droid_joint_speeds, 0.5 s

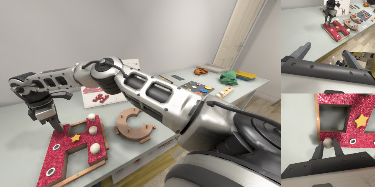R joints 101 -5 -115 43 -63 81 135, 560 6 63, 0 0 -100, -100 2 0, 31. L joints 5 58 40 117 -67 97 -30, 348 326 221, 41 -72 -56, -87 -50 0, 110. Torso joints 288. Base. Head -44 32. Camera 105 -63 404, 61 -59 -52, -70 -72 0

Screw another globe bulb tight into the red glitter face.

[0.00, 0.00, 0.01, 0.00, -0.01, 0.00, -0.06, 0.58, 0.00, 0.00, 0.00, 0.00, 0.00, 0.00, 0.00, 0.00, 0.000, 0.000, 0.000, 0.000, 0.00, 0.00]
